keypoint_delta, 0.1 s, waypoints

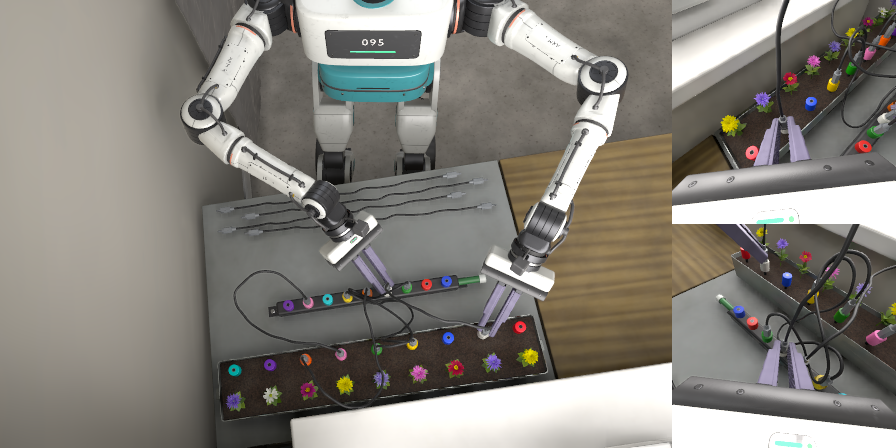R 27 1214 290, 48 71 -51, -73 0 -69, 14. L 238 1176 188, -33 71 -63, -89 0 46, 14. Base. Camera 2081, -6 94 34, 100 6 0

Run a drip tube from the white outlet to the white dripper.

R500498499489500491509500510 L499498500514501494489501507 B500500500
